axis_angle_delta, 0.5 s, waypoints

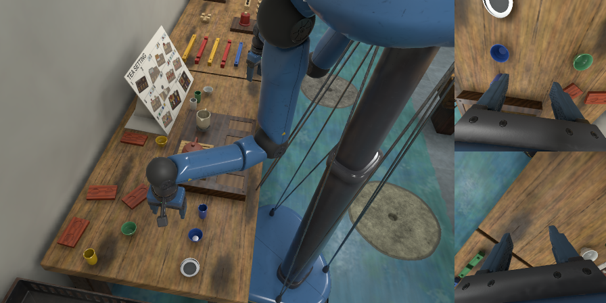R 508 -301 117, 0 0 -100, 0 100 0, 64. L 189 455 136, 9 -12 -99, 81 59 1, 72. Base. Camera -265 762 985, 44 -52 -73, -71 -70 8

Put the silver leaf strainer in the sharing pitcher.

right position: 0.0 0.0 0.0
left position: -13.5 4.0 -4.8; rotation: -0.96 -0.27 0.04 1.3; gripper: 7.3
